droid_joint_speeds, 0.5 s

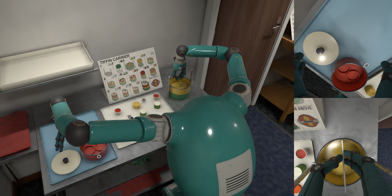R joints 109 63 -76 97 -92 88 -31, 562 -189 932, 16 -7 -98, -1 -100 7, 0, tips 0 -8 145, 12 8 146, -12 8 146. L joints 88 119 -82 96 -70 74 -48, 371 588 910, 1 -1 -100, 71 -70 1, 126, tips 0 96 131, 12 -95 133, -12 -95 133. Torso joints 412. Base. Camera -517 538 1844, 69 -31 -65, -42 -91 -1

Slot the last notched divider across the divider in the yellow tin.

[-0.01, 0.00, 0.00, 0.00, -0.01, -0.01, 0.00, 1.00, 0.000, 0.000, 0.000, 0.000, 0.000, 0.000, 0.000, 0.000, 0.000, 0.00, 0.00, 0.00, 0.00, 0.00, 0.00, 0.00, 0.00, 0.000, 0.000, 0.000, 0.000, 0.000, 0.000, 0.000, 0.000, 0.000, 0.000, 0.000, 0.000, 0.000]
